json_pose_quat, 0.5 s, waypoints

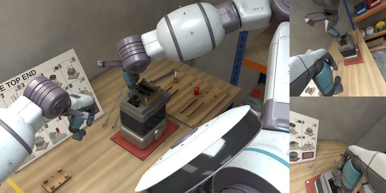R 660 -279 1047, -1 1 -100, 69 -72 -1, 0, tips 23 45 133, 27 72 136, 8 56 79. L 618 -43 1047, 1 0 -100, -49 87 0, 12, tips 24 -35 134, 26 -81 136, 9 -54 93. Base. Camera -30 322 1786, 55 -53 -65, -70 -71 -1
{"right": {"position": [0.660, -0.279, 1.047], "rotation": [0.005, -0.928, -0.373, 0.002], "gripper": 0.000, "thumb": [0.023, 0.045, 0.133], "index": [0.027, 0.072, 0.136], "middle": [0.008, 0.056, 0.079]}, "left": {"position": [0.618, -0.043, 1.047], "rotation": [0.003, -0.255, 0.967, 0.001], "gripper": 0.012, "thumb": [0.024, -0.035, 0.134], "index": [0.026, -0.081, 0.136], "middle": [0.009, -0.054, 0.093]}, "base": [0.000, 0.000, 0.000]}

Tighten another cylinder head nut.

{"right": {"position": [0.659, -0.278, 1.047], "rotation": [0.004, -0.949, -0.315, 0.003], "thumb": [0.027, 0.062, 0.123], "index": [0.031, 0.053, 0.125]}, "left": {"position": [0.617, -0.043, 1.047], "thumb": [0.024, -0.034, 0.134]}}
